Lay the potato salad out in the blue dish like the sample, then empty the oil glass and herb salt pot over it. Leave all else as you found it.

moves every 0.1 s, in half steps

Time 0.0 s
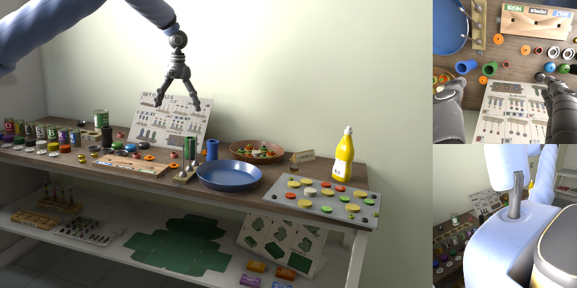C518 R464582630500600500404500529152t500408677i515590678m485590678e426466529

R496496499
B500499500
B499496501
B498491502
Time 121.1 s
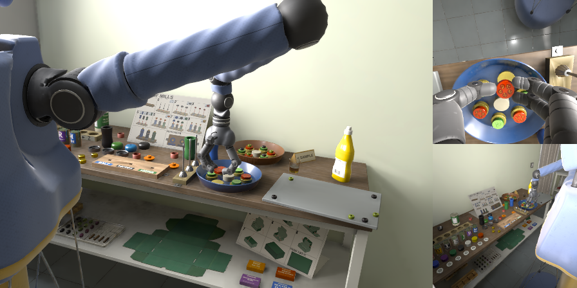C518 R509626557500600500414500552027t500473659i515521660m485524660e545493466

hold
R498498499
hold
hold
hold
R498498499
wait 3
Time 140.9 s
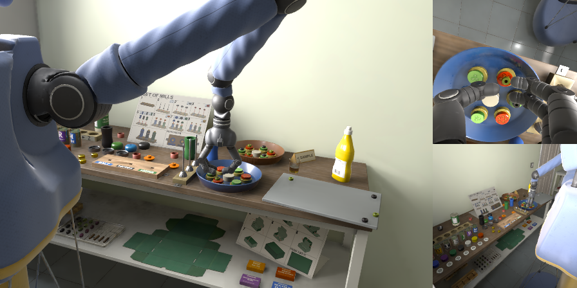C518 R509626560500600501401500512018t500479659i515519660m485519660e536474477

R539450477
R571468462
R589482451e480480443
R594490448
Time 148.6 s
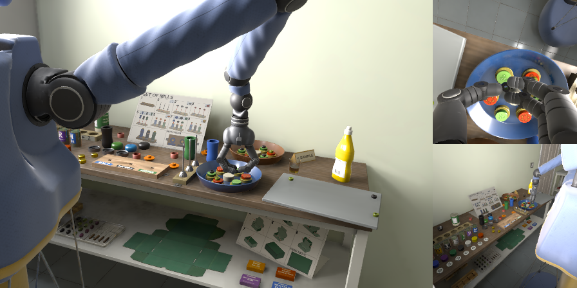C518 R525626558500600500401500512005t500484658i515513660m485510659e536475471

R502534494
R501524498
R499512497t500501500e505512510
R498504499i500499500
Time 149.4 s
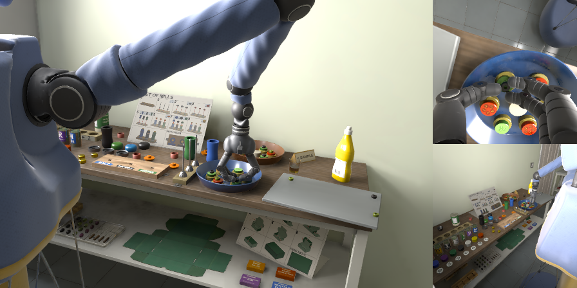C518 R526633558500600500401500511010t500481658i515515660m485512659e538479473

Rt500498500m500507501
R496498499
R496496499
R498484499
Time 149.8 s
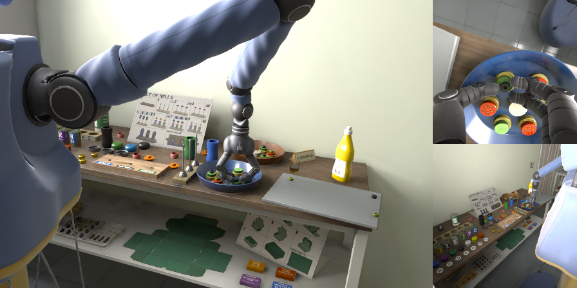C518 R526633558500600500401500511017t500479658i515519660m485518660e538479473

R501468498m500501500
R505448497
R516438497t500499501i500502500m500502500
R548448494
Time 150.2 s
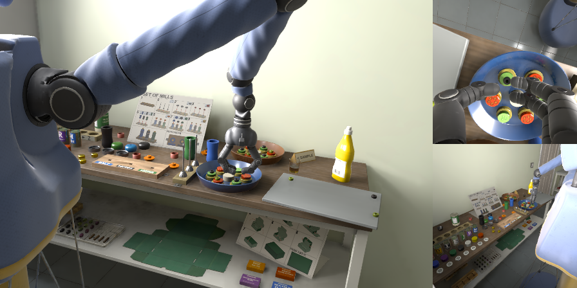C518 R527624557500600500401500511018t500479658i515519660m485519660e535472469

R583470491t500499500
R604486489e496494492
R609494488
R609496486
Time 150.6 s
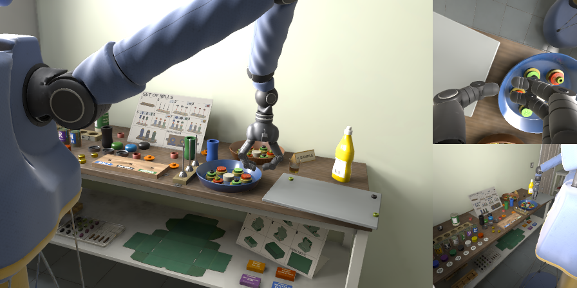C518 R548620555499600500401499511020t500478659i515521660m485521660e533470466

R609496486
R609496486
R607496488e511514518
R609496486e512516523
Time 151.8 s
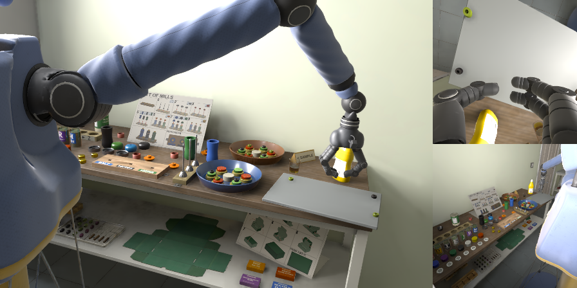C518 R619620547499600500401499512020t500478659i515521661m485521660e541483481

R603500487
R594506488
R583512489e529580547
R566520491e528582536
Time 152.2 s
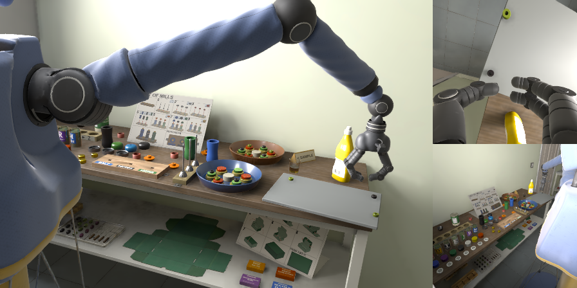C518 R639622545499600500401499512020t500478659i515521660m485521660e545494491

R542530492e522570530
R521524494
R505510497
R498498499
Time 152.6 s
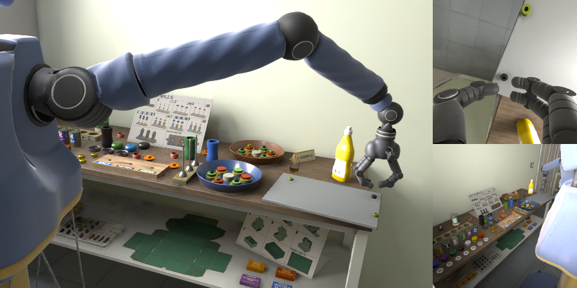C518 R646627544500600500401500512020t500478659i515521660m485521660e548502494

hold
hold
R498500499
R498516499
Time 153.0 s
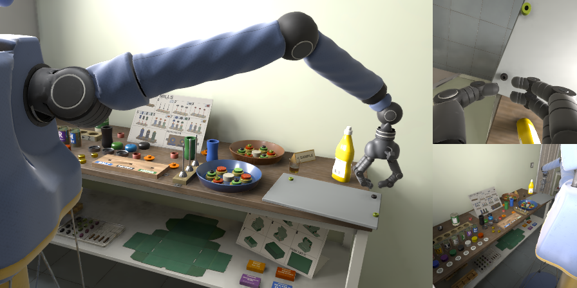C518 R646628544500600500401500512020t500478659i515521660m485521660e548502494

R499532497
R499540497
R499536497
R496520499
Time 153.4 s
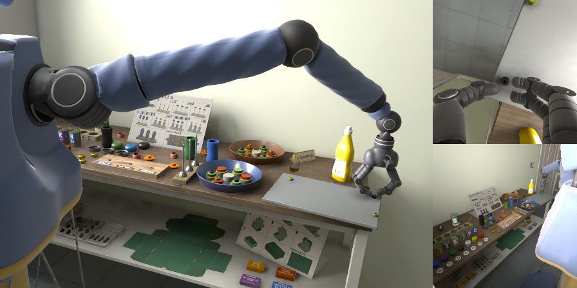C518 R647636544500600500401500512020t500478659i515521660m485521660e549507495

R496506499t500505500i500495500m500496500
Rm500495500
R497498497t500505500i500495500m500495500
Rt500503500i500495500m500495500
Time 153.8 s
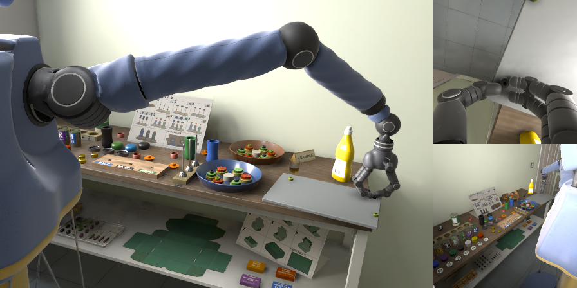C518 R647637545500600500401500512011t500483659i515516660m485516660e549508495

Rt500499500i500498500m500495500
Rt500498500i500500499m500495500
Ri500501500m500495500
R496498499m500495500
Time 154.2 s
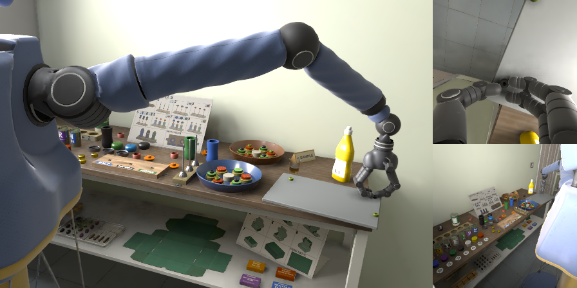C518 R647637544500600500401500512009t500482658i515516660m485511660e549508495

Rt500501500i500499500m500500499
R496494499
R496484499t500502500i500498500m500501500
R495468496
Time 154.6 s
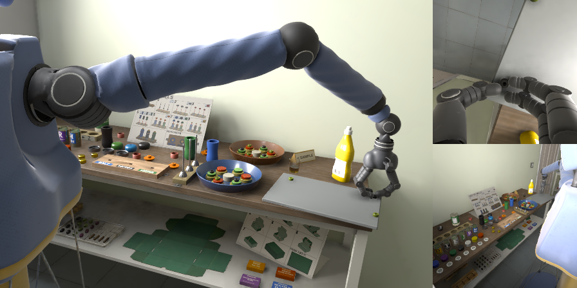C518 R647636545500600500401500512008t500482658i515515660m485510659e549507495

R494448498
R492434499t500502499i500498499
R467434511e486460504
R440444519
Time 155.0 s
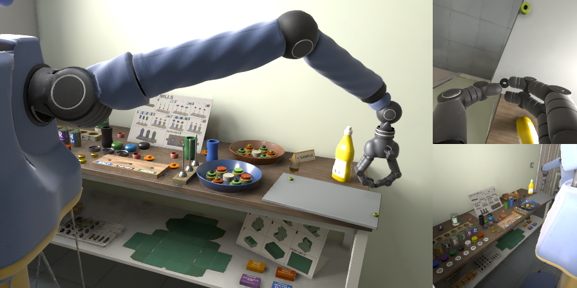C518 R644625545500600500401500512007t500483658i515515660m485510660e547499493

R416458528
R402478532i500497499
R395490534
R395496534
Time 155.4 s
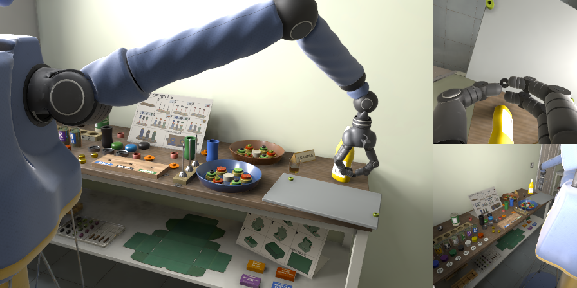C518 R625620552501600500401501512007t500483658i515515660m485510660e543488484

R395496534
R395496534
R394496536
R396498536
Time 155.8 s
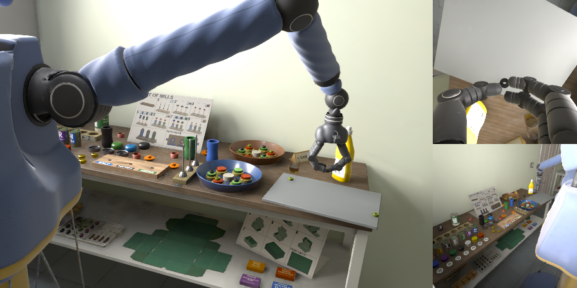C518 R604620560501600500401501512007t500483658i515515660m485510660e541484479

R397498534e497496501
R397498532
R395496534
R397494534
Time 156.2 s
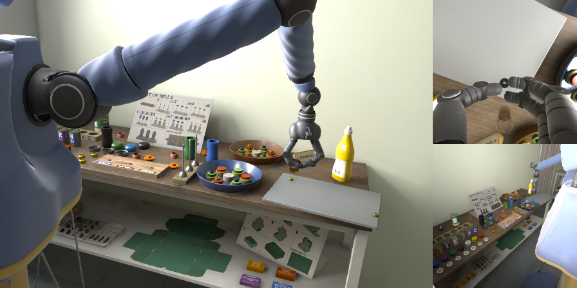C518 R582620567501600500401501512007t500483658i515515660m485510660e540481478

R396494536
R396496536
R397498534e503504522
R397498534e502502528
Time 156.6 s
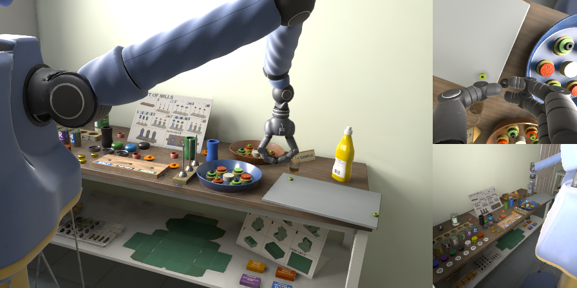C518 R561620575501600500401501512007t500483659i515515660m485510660e540481480

R397496534
R397498532
R402500532
R411504528
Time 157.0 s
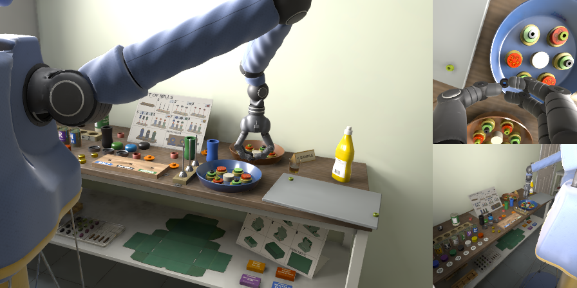C518 R539621583501600500401501512007t500483659i515515660m485510660e539480487

R430508522
R451510516
R470508507
R487502502
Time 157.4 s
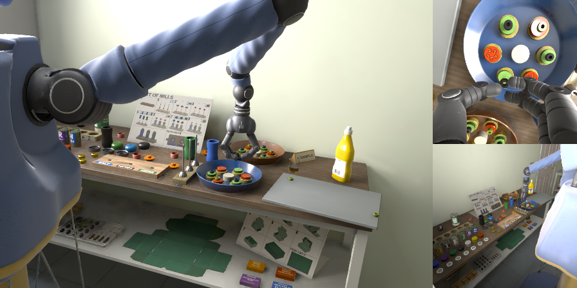C518 R528623587501600500401501512007t500483659i515515660m485510660e539481492

R496498501
hold
hold
hold
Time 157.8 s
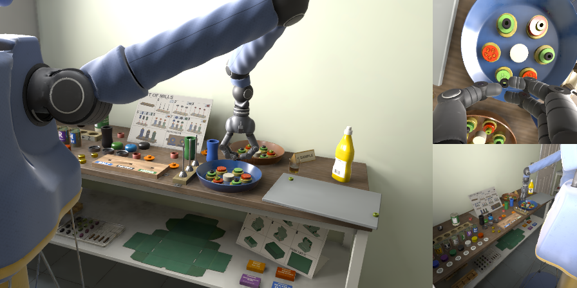C518 R528623587500600500401500512007t500483659i515515660m485510660e539481493

R500512500
R502528501
R502538501499500502500
R501534503
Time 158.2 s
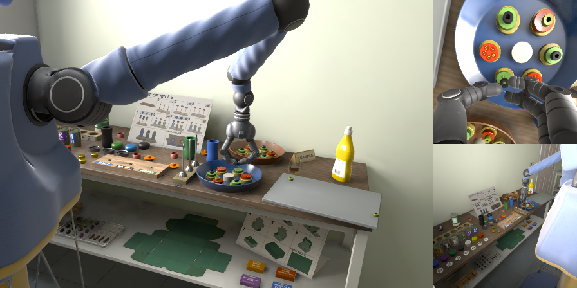C518 R529630588499600500401499512007t500483659i515515660m485510660e540484495

R498526499500500500500
R496514499t500501500i500498499
R496504499i500499500
Rt500499500i500501500m500501500
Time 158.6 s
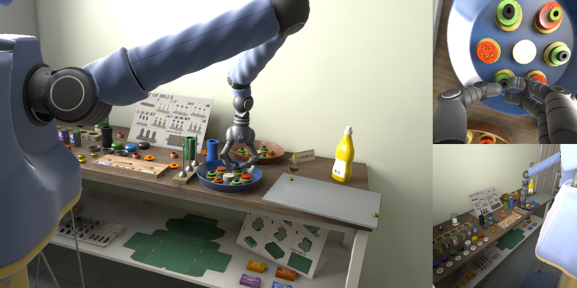C518 R529633588500600500401500512007t500483659i515515660m485510660e541487497

R499498497t500498500i500502500m500503500
Rt500496500i500504500m500504500
Rt500495500i500505500m500505500
R498496499t500498500i500503500m500507500
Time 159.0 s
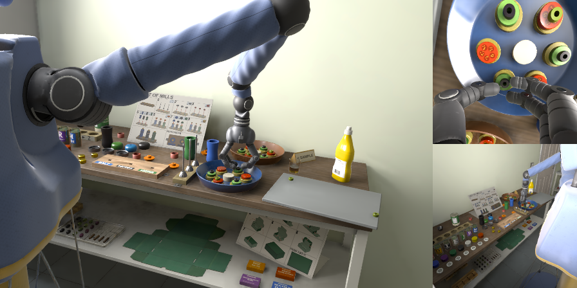C518 R529633588500600500401500512016t500478659i515519661m485514660e541487496

hold
R498494499
R498482499
R499466497e491480495
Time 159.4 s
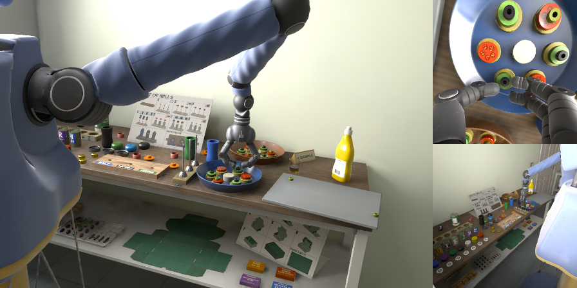C518 R529631588500600500401500512018t500479659i515520661m485519660e541486496

R506448495e490476486
R517438493t500499500i500501500m500502501e490476478
R553448485
R587468477m500502500
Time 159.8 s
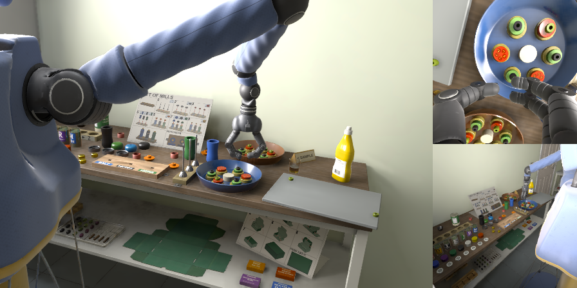C518 R537621586500600500401500512020t500478659i515520661m485520660e539481490

R608486471
R610494470
R610496472
R608500471e503506497
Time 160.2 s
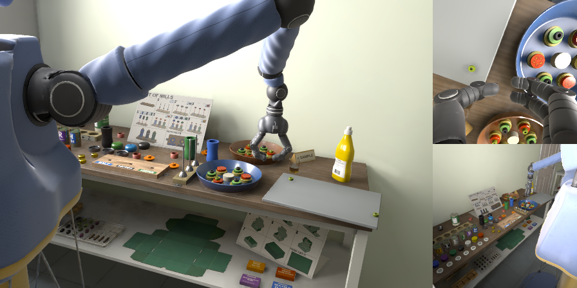C518 R560620580499600500401499512020t500478659i515520661m485521660e540482484

R603506472
R592516475499500496500
R567526479
R540530487
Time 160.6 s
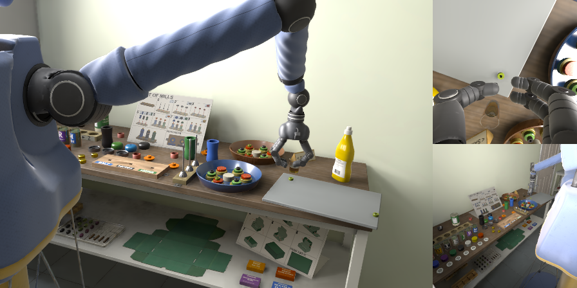C518 R578625575499600499401499512020t500478659i515520661m485521660e541485484

R516520495
R505508497
hold
hold
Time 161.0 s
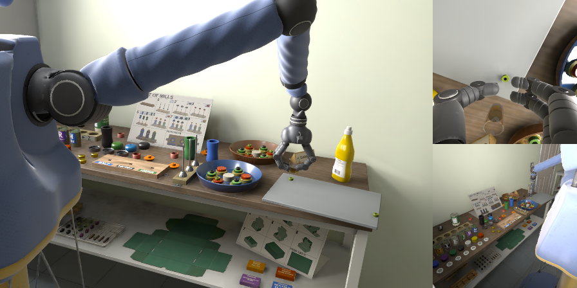C518 R579627575500600499401500512020t500478659i515520661m485521660e542487484

hold
R497516501
R497534501502500501500
R497542501
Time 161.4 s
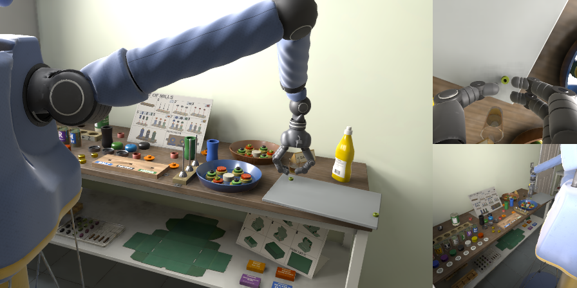C518 R579632575500600500401500512020t500478659i515520661m485521660e543489485

R498536499
R498522499
R496508499t500505500i500495499m500496500
R496500499t500506500i500494499m500495500
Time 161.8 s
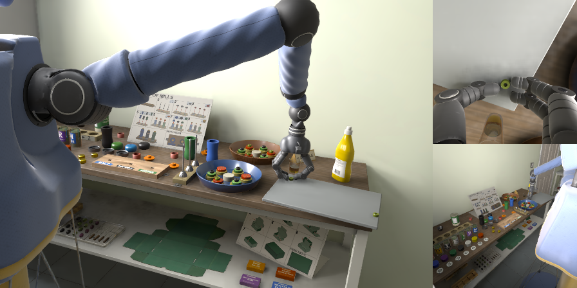C518 R579637575500600500401500512016t500480659i515518660m485519660e545493486

Rm500495500
Rt500504500i500495500m500495500
Rt500498500i500501500m500495500
Rm500495500
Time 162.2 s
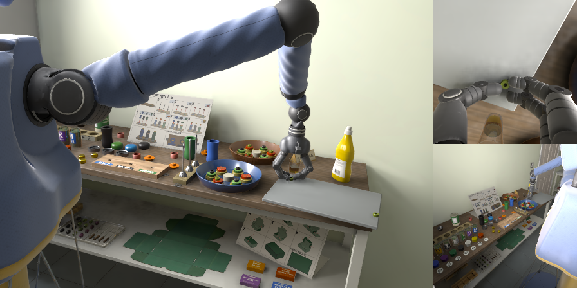C518 R579637576500600500401500512010t500482659i515516660m485513660e545493486

Ri500500499m500495500
Rm500495500
Rt500502500m500500499
R499494497t500503499i500498500m500500499
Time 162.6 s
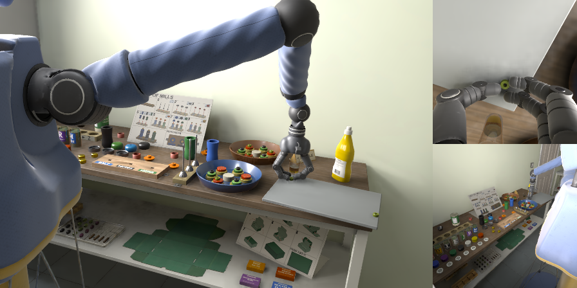C518 R579637575500600500401500512008t500482659i515516660m485509659e545493486

R499482497
R498468499
R496448499500496500500i500498499
R490436499500492500500
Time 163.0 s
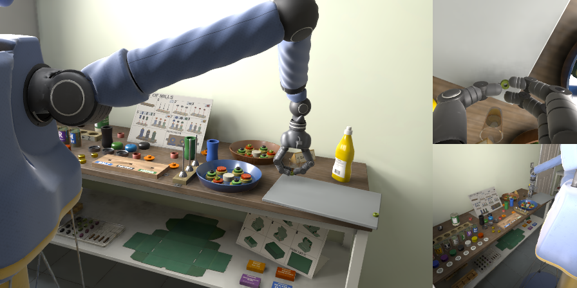C518 R579630575500600500401500510007t500483658i515516660m485510659e544490485

R465434506500488500500
R434444510500484500500e482462503
R409464515500482500500e484470510
R398480518500482500500
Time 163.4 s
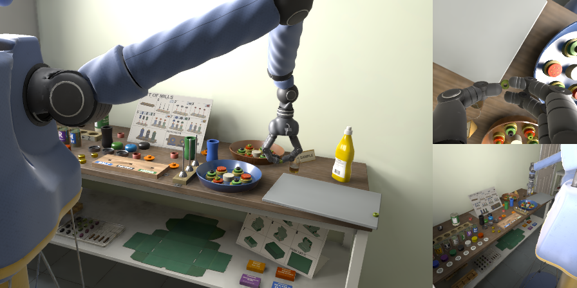C518 R565621578500600501400500499007t500483658i515516660m485510659e539481484

R392492516499484502500
R392496516499486502500
R391498518499484502500
R391498518500484500500
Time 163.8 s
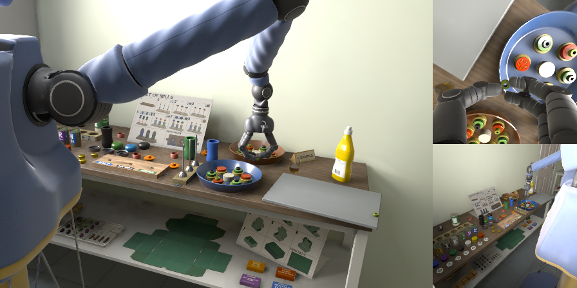C518 R542620582501600500401501487007t500483658i515516660m485510659e538478486

R391496518499484502500e494492532
R393496519501486503500e491490535
R398500518501486503500e492494537
R407504515499486502500e496502539
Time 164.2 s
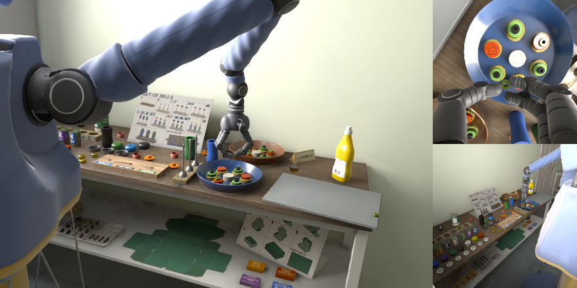C518 R521621586501600500403501477007t500483658i515516660m485510659e535475494

R429508511499488502500e499508535
R451512508501490503500e500508525
R472510502e502508513
R487502500e503506505
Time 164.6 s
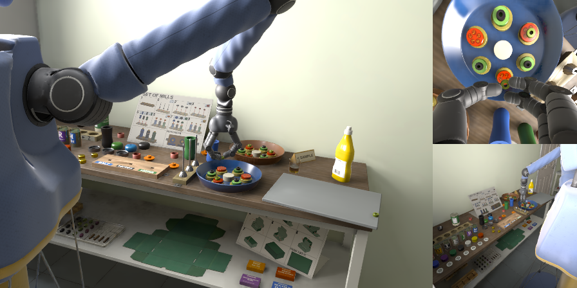C518 R512623588500600500404500471007t500483658i515516660m485510659e534474500

Re504508501
R498496499500500500500
hold
hold
R500512500
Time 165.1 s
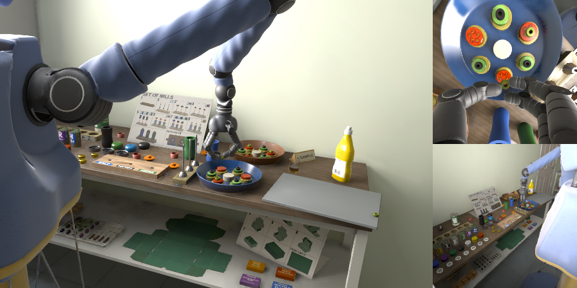C518 R512623588500600500404500471007t500483658i515516660m485510659e534474501

R500528500
R502538501
R501534503
R498524499
